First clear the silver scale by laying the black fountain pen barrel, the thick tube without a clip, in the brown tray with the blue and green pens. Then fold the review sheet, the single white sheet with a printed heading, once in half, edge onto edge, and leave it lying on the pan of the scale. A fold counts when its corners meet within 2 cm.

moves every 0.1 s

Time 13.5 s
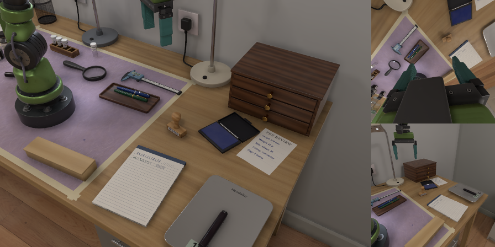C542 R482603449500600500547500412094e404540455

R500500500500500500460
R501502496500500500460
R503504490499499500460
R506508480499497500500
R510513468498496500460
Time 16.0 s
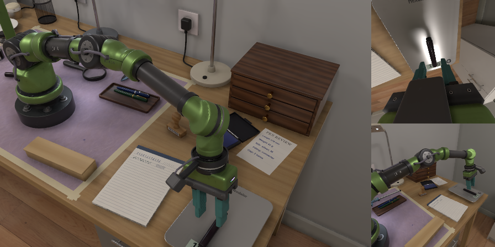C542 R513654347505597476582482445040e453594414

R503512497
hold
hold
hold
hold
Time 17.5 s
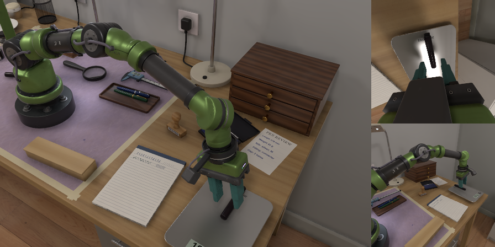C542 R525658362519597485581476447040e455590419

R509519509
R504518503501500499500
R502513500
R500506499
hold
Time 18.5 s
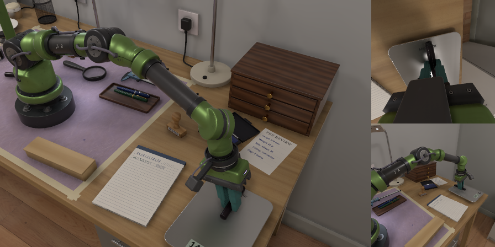C542 R526664363520597487581476447017e456593419

hold
hold
R499494500
R497487502500501500500
R492477510500504500500
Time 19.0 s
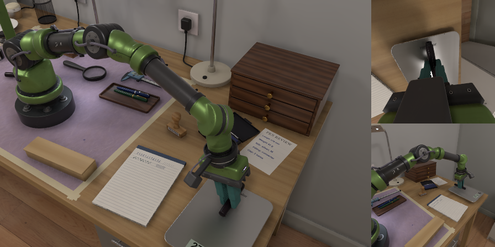C542 R525661364520597486580476446017e455591420

R485471520500508500500
R479469530500512501500
R474471536501515501500
R471475539501517501500e484458542
R470480541501517501500e482464543
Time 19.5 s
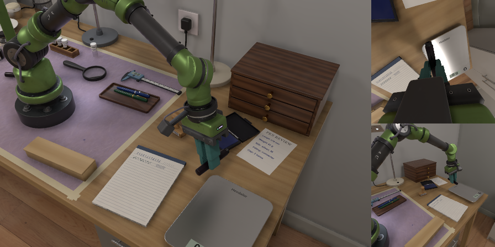C542 R513646381516597482564476427017e449567437

R469486543501517501500
R468490544501517501500
R468495544500517501500
R467498544500517501500
R467499545501517500500
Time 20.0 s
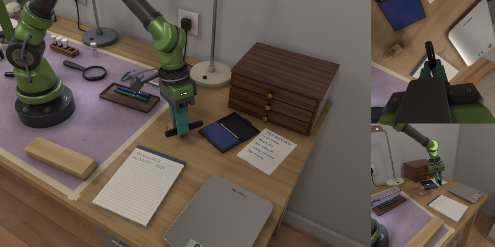C542 R497642402511597479542477412017e436552457

R468500545501517500500
R468500544501517501500
R467500544500516501500
R467500545500516501500
R468500545501517501500e468490511
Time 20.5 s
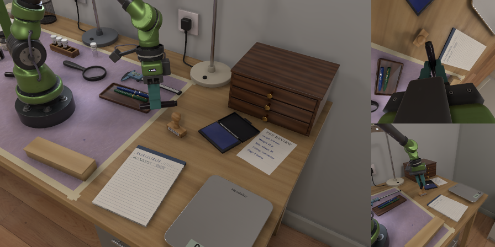C542 R478642428504597478511478403017e418544467

R468500544501517501500
R468500544500517501500
R468503544500517501500
R468508543501518500500
R470517541501518500500
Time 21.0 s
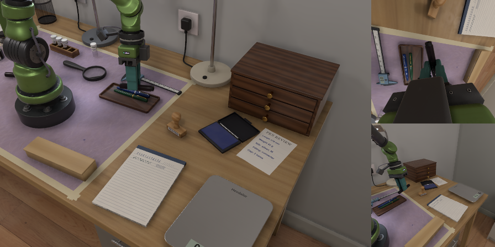C542 R461645452497598479480479404017e403540465

R472524539501518500500
R476529533500517501500
R481530525501514500500
R488524517501510500500
R493515510501506500500
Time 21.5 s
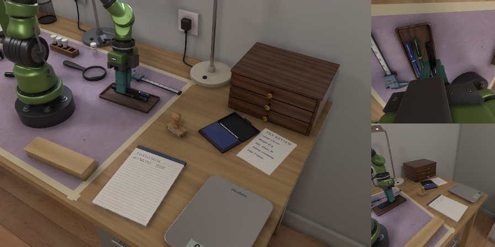C542 R451658465491598481458479412017e406543476

R497507505500503500500
hold
R500500500
hold
R500501500
R500504500
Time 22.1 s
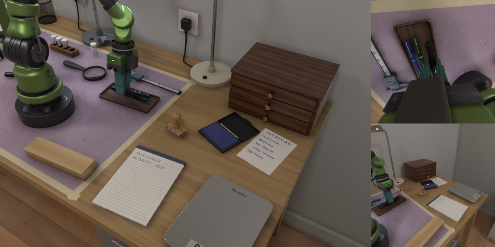C542 R450660466491598481456479413017e407543478

R500508500
R500513500
R501515500
R500514500
R500510500501500500510
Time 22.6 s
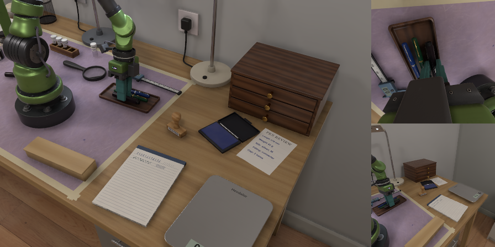C542 R450667466491598481456479413017e412546483

R500506500501500500505
hold
R500500500
hold
hold
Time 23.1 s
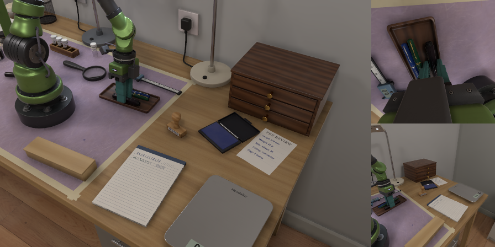C542 R450668466491598482456480413022e413547483

hold
hold
hold
hold
hold
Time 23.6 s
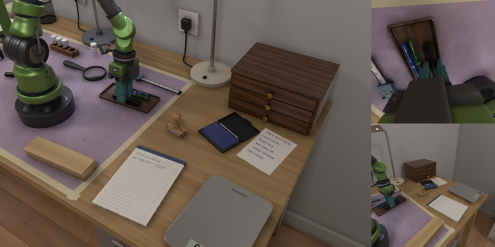C542 R450668466491598482456480413022e413547483

hold
hold
hold
hold
hold
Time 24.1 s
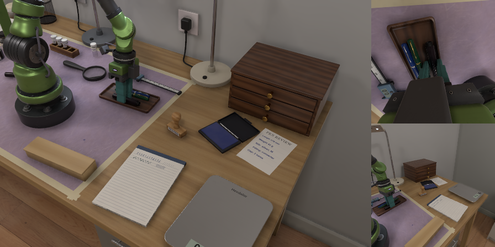C542 R450668466491598482456480413022e413547483

R500493500
R502485500
R509475498499500499500
R517466493499501497500
R526463486499502496500
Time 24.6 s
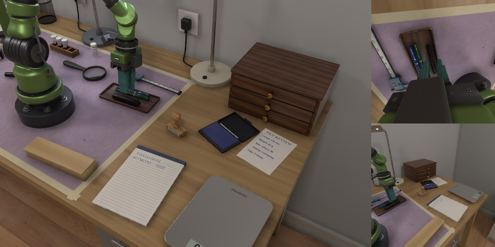C542 R455656464493598481454480413022e407543477

R534464481499503495540e494495487
R540470478499503494540
R544477476499502494540
R547485474499503494540
R548491475499503494540
